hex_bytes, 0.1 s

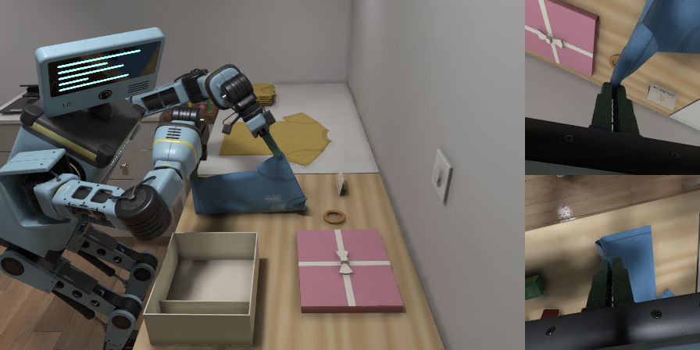R -230 640 1123, -6 97 25, 3 -24 97, 4. L 18 565 1110, 50 83 -24, 4 25 97, 4. Base. Camera 1581, -2 50 87, 100 4 0

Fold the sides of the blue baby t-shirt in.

8057A483B80E7ED806F5D82D7CB85C800800800F6D800800800
